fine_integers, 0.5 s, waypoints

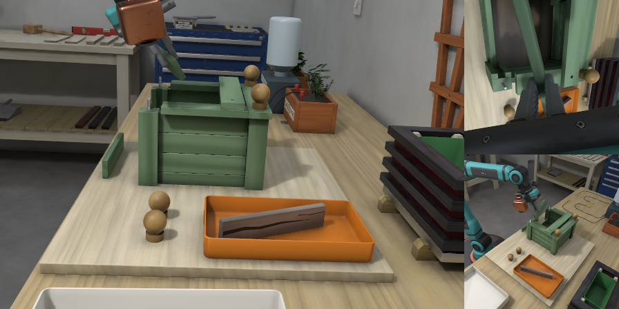R 526 128 261, 50 13 -86, 83 19 52, 11. Camera 542 -795 396, 12 94 -33, 99 -10 6
52553,12778,26127,17081,21569,6164,1079

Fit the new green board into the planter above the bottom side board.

49843,17166,20889,22816,21498,-42,0
